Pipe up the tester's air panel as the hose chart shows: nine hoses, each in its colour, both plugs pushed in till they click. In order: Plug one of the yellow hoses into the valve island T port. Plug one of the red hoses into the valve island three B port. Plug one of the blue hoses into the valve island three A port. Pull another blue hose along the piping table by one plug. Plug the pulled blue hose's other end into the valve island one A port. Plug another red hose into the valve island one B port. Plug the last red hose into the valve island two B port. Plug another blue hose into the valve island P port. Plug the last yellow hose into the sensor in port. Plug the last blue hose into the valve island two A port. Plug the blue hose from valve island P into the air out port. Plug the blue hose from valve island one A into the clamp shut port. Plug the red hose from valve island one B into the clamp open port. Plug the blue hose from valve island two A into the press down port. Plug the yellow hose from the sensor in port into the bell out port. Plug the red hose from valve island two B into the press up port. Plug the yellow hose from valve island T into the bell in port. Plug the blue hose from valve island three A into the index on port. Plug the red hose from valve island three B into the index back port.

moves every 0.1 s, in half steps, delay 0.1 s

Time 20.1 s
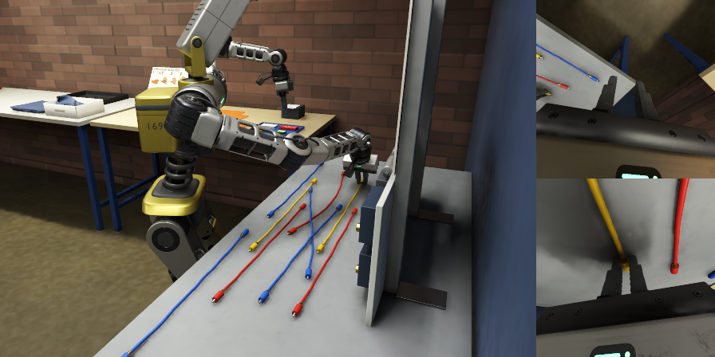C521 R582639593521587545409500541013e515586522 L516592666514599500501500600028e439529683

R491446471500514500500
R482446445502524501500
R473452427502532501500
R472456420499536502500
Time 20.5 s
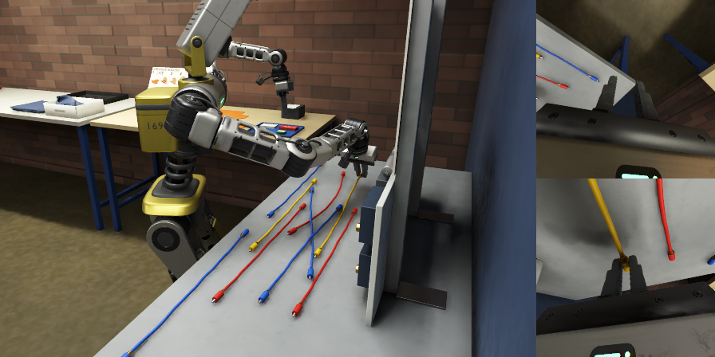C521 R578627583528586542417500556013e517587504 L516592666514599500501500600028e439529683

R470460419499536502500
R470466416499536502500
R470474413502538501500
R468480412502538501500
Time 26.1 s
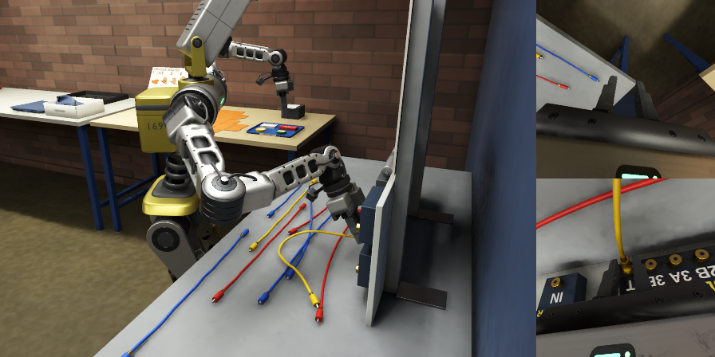C521 R556627474543588480541500591029e476583439 L516592666514599500501500600028e439529683

hold
R493488502
R481466507500498500500
R468450515500490500500
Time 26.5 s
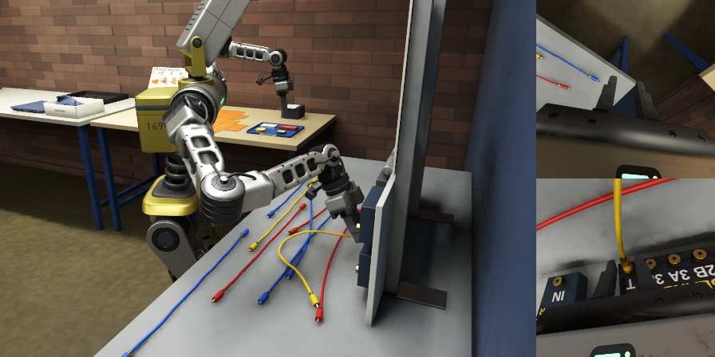C521 R554624474544588480541500591028e475582439 L516592666514599500501500600028e439529683

R456452523500478500500
R452460528501468498500
R457472529501464498500
R470480532500464500500
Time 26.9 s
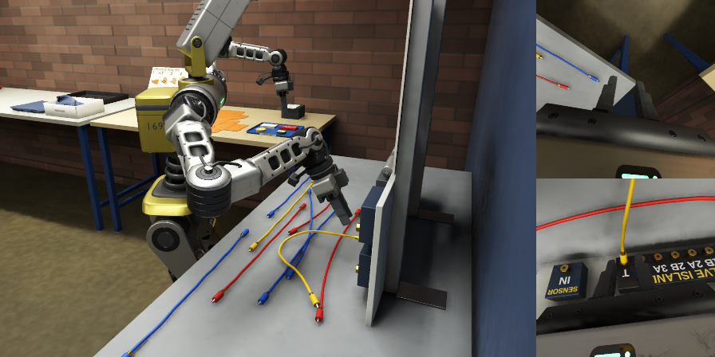C521 R546615479547587488524500597028e470576435 L516592666514599500501500600028e439529683

R484486534502464501500
R496492539502464501500
R505496544500464500500
R513498549500464500500
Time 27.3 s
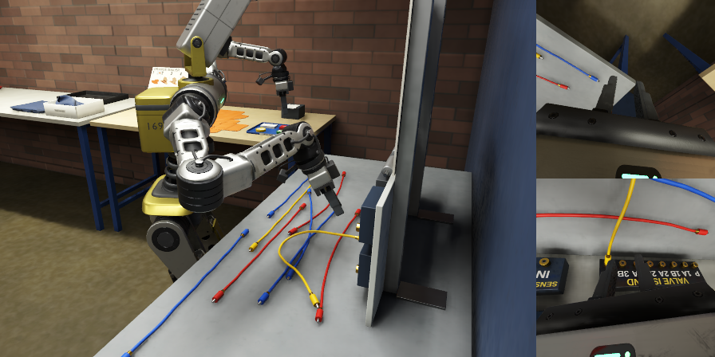C521 R543613488548587503494500600028e468574434 L516592666514599500501500600028e439529683

R520502547500464500500
R523504549501464498500e531518516
R526504552501464498500e535516517
R528504553501464498500
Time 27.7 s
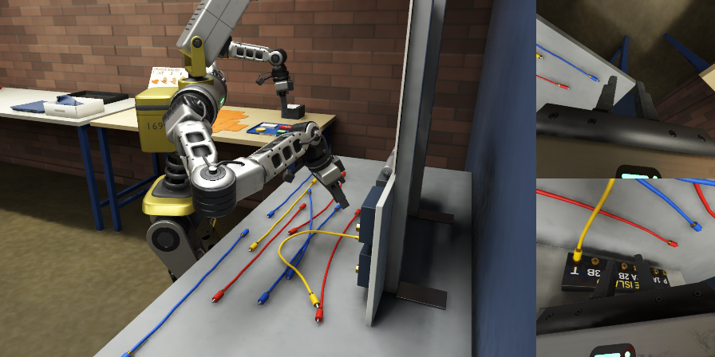C521 R548613499546587516468500595028e475578437 L516592666514599500501500600028e439528683

R526504552500464500500
R526504552500464500500
R528504550501464498500
R528506550501464498500
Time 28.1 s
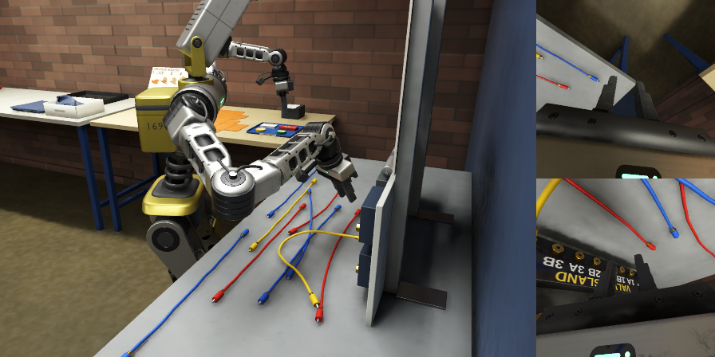C521 R554614510541587528444500583028e483582443 L516592666514599500501500600028e439529683

R525508551500464500500
R525508551500464500500
R526510552501464498500
R526516552501464498500
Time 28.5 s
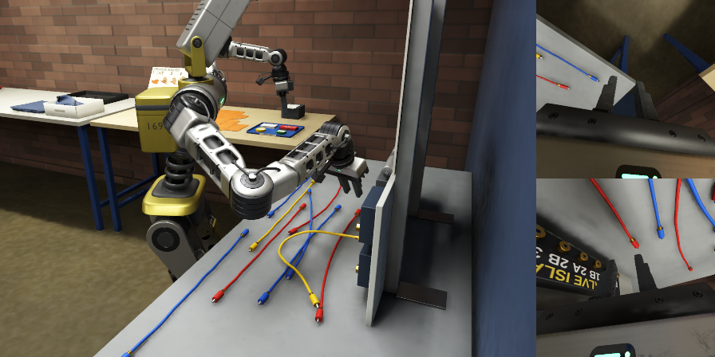C521 R559616521532587538424499565028e492585450 L516592666514599500501500600028e439529683

R525522553500464497500
R523534549500470497500
R521554542500478500500
R516560530500486500500
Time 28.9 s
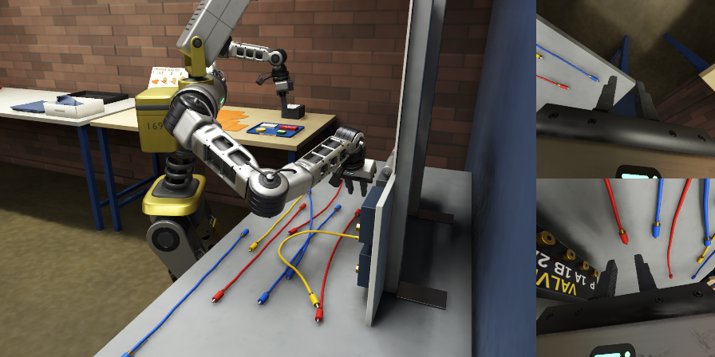C521 R565624531523587544411500546028e499589459 L516592666514599500501500600028e439529683

R508552518
R503534508
R500516503
hold
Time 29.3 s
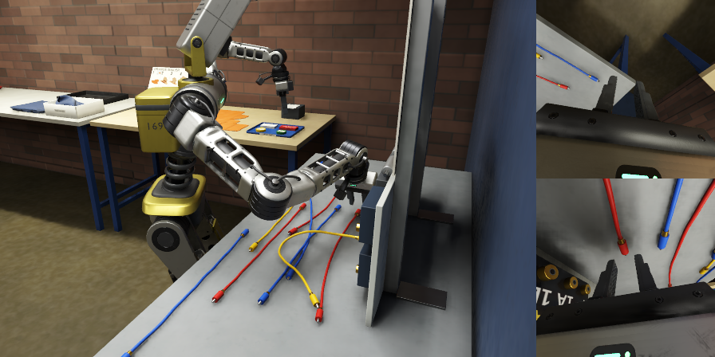C521 R566632534522587545410500544028e499592462 L516592666514599500501500600028e439529683

hold
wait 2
R501512498
R500522497
R498528499
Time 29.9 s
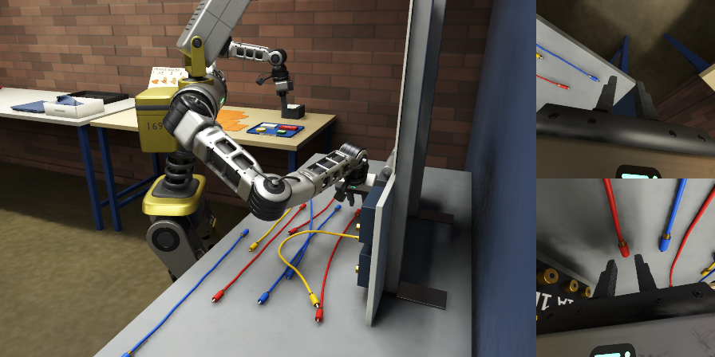C521 R566634533522587545410500544028e499593462 L516592666514599500501500600028e439529683

R498526499
R500522500
R500514500
R500508500
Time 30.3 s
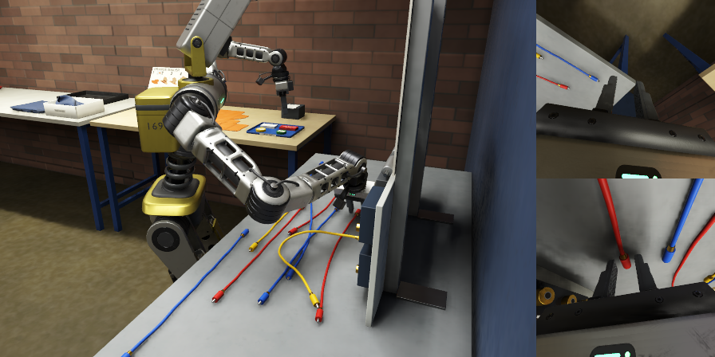C521 R566638533522587545410500544028e498595462 L516592666514599500501500600028e439529683

R500504500
hold
R500502500500500500471
hold
hold
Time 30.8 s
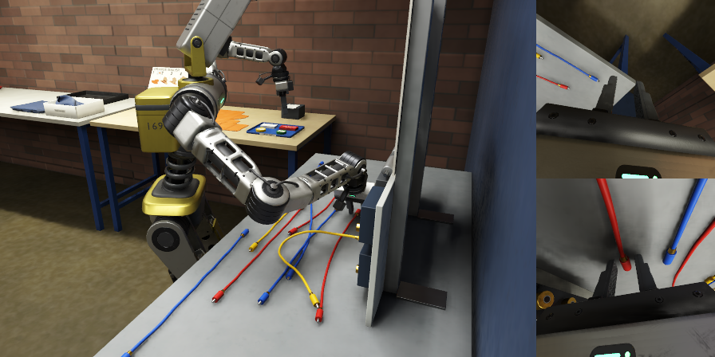C521 R566639533522586545410500544023e498595462 L516592666514599500501500600028e439529683

hold
R500488500500504500500
R498462496500508500500
R494446489500516500500
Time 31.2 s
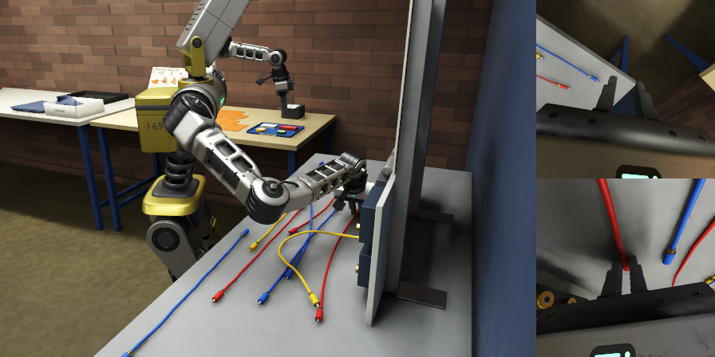C521 R565637533523587545411500545013e498594462 L516592666514599500501500600028e439529683

R487448484500528500500
R483456480500536500500
R481462479500538500500
R481468476500538500500e486486477
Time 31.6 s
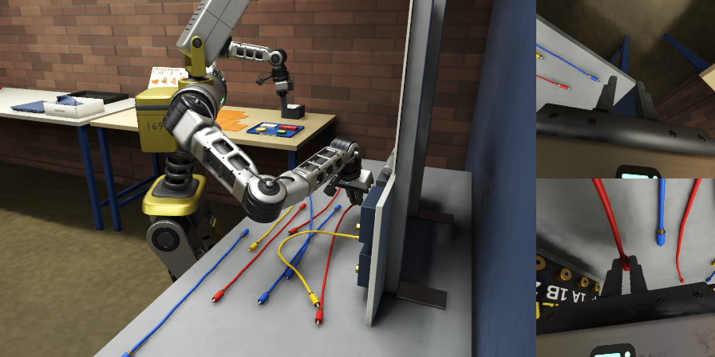C521 R563626529532586539423500563013e495591456 L516592666514599500501500600028e439529683

R483472474502538501500e487486478
R482476471502538501500
R482480466499540502500
R482482463499540502500
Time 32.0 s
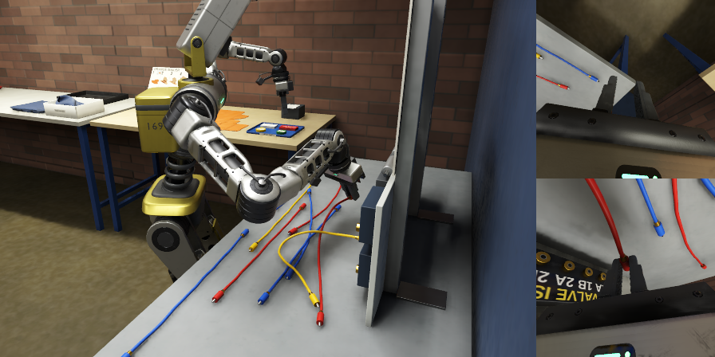C521 R559621524541586529444500583013e492589452 L516592666514599500501500600028e439529683

R482486463500538500500
R480490462500538500500
R480494459500538500500
R481496457500538500500
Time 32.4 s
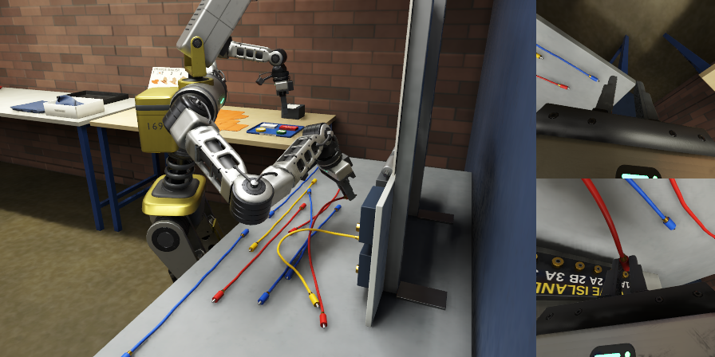C521 R554618516548586516469500595013e488588449 L516592666514599500501500600028e439529683

R480496456499538502500
R478498455499540502500
R478498455500540500500
R480500456500538500500
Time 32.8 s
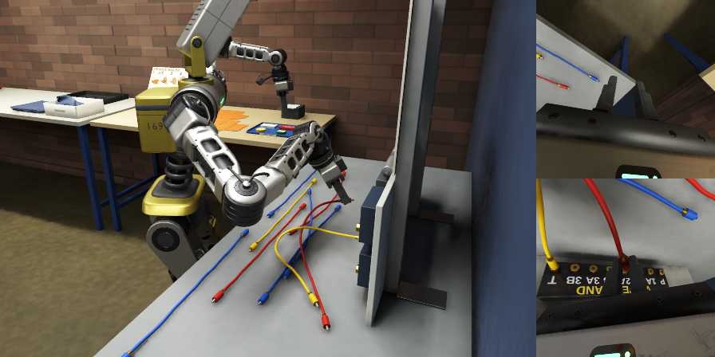C521 R550617506550587501498500600013e485588446 L516592666514599500501500600028e439529683

R480500453500538500500
R482502453500538500500
R487506451499538502500
R498518453499534502500
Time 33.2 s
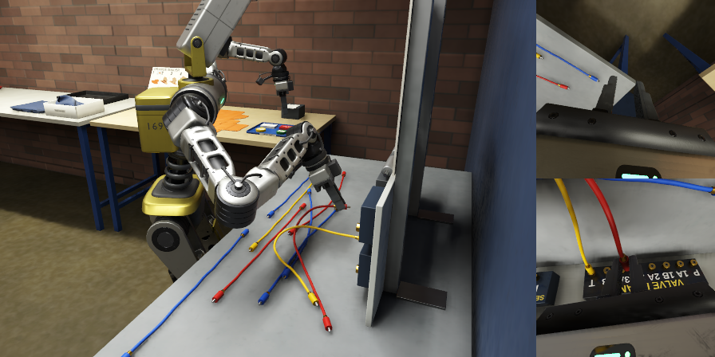C521 R546617496549586487526500596013e481587444 L516592666514599500501500600028e439529683

R515534458500526500500
R526542467500514500500
R531538477
R525526487
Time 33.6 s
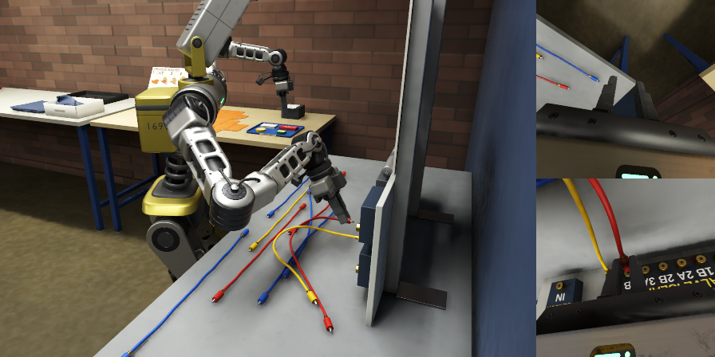C521 R549624488545587479541500591013e480589444 L516592666514599500501500600028e439529683

R511512496500500500500
hold
hold
hold
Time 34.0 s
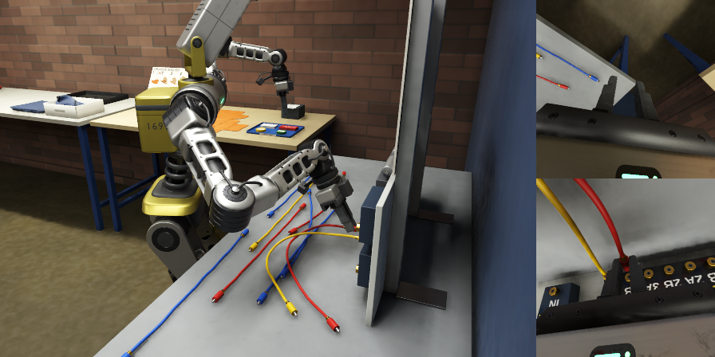C521 R552627487545587479542500591013e480590444 L516592666514599500501500600028e439529683

hold
hold
hold
hold
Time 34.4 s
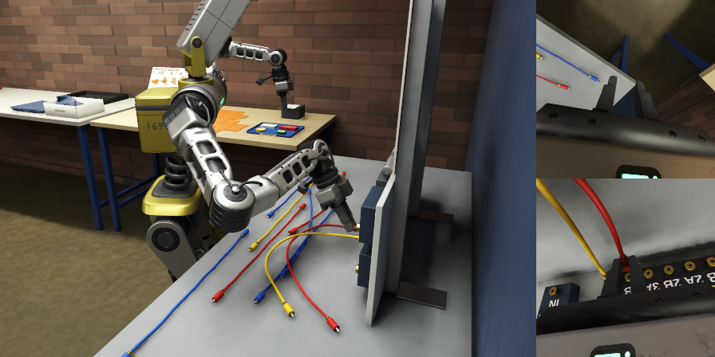C521 R552627487545587479542500591013e480590444 L516592666514599500501500600028e439529683

R509500492502500501500
R519500484502500504500
R523500483502500504500
R520502489
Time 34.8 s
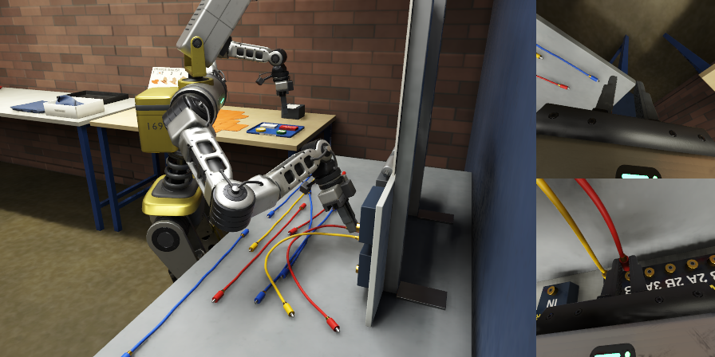C521 R554627485544588480541500591013e481589444 L516592666514599500501500600028e439529683

R516500490502500501500
R515500492e506492500
R515500492
R514500493
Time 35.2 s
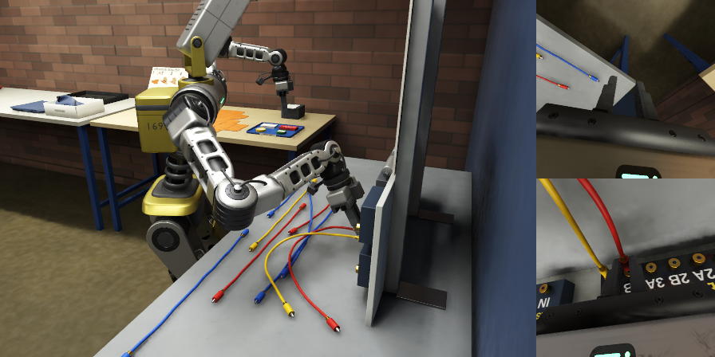C521 R558627483543588481541500591013e482588445 L516592666514599500501500600028e439529683

R518502492498500499500
R522502490498500496500
R525500487497500495500
R529500485
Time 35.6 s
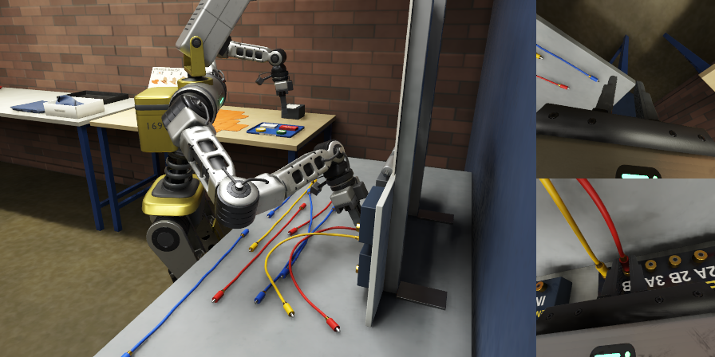C521 R559627482543588481541500591013e483588445 L516592666514599500501500600028e439529683

hold
hold
R512500492
R503500497501502498500
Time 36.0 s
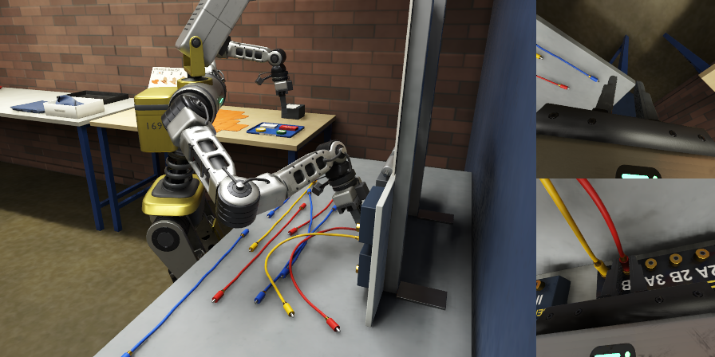C521 R560627482543588480541501591013e483588446 L516592666514599500501500600028e439529683

R500500500
R497502500
hold
hold
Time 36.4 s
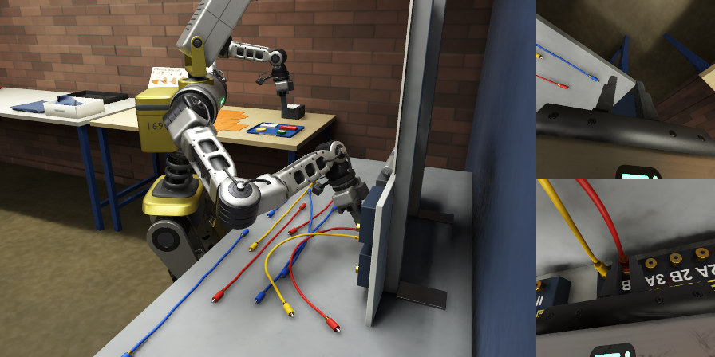C521 R560627482543588480542500591013e483588445 L516592666514599500501500600028e439529683

R497500500500500500516
hold
hold
R497500500500500503500
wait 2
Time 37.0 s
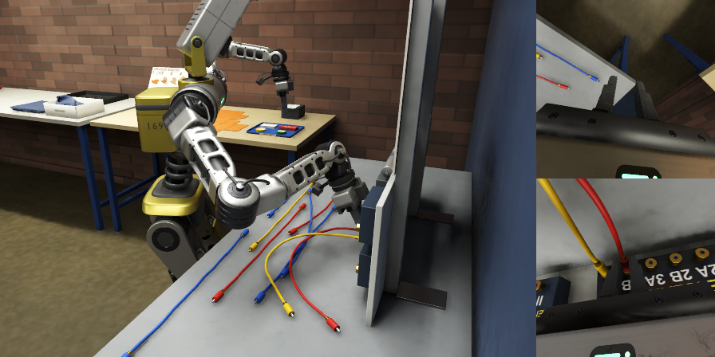C521 R560627482543588480541500591024e483588445 L516592666514599500501500600028e439529683

R496496502500500500500
R486476507500498500500
R474454512500494500500
R462448520500482500500
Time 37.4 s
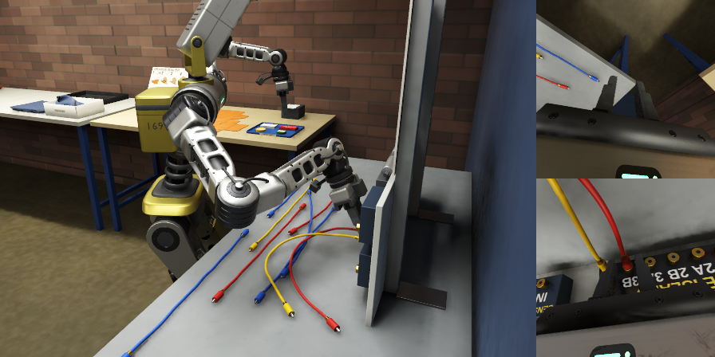C521 R558624483543588481540500592029e482588445 L516592666514599500501500600028e439529683

R454458526500470500500
R455468527500464500500
R461478530501462498500
R471484536501462498500
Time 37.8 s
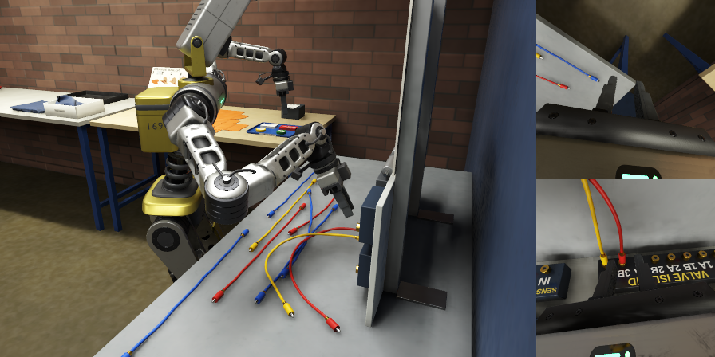C521 R548614489547588493516500599029e476582439 L516592666514599500501500600028e439529683

R480490541500462500500
R488494545500462500500
R493498547500464500500
R498500554501464498500
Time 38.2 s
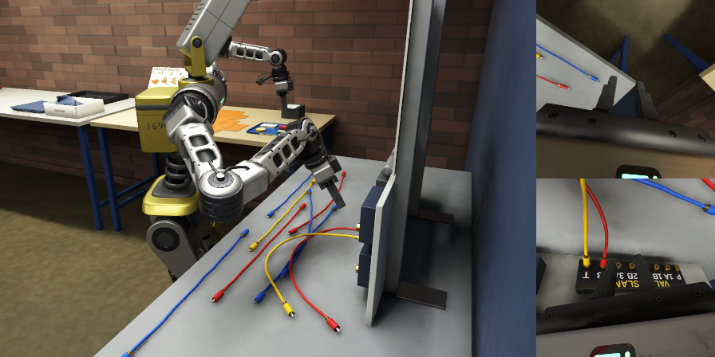C521 R545613498548588506488500599029e476581439 L516592666514599500501500600028e439529683

R503502558501462498500
R506504558500462500500
R506504558500462500500
R506506558501462498500
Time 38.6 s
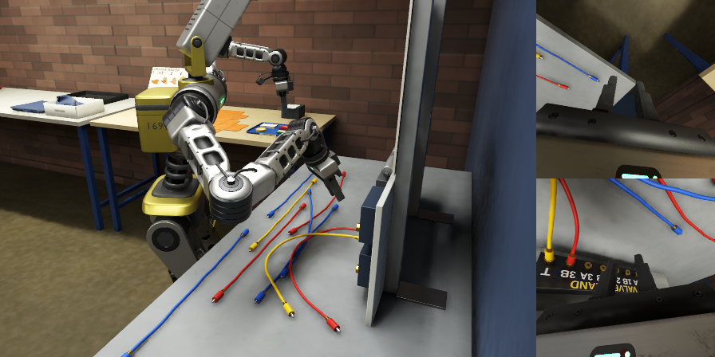C521 R546614511545587519461500592029e482585443 L516592666514599500501500600028e439529683

R506506558501462498500
R506506558500464500500e531508522
R506508558500464500500
R506510558501462498500
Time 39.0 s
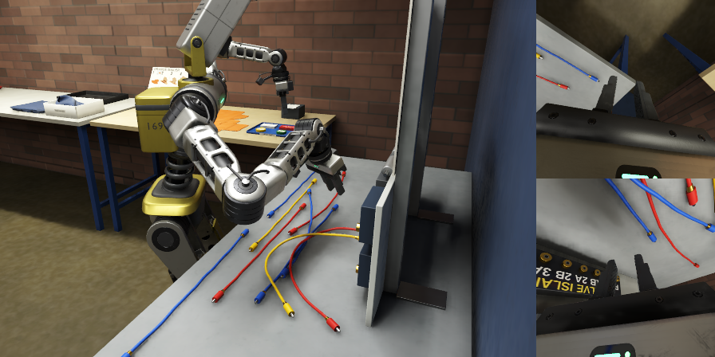C521 R547615523538587531437500578029e488587448 L516592666514599500501500600028e439529683

R507512559501462498500
R506518561500462500500
R507526559500464500500
R508544552501472498500
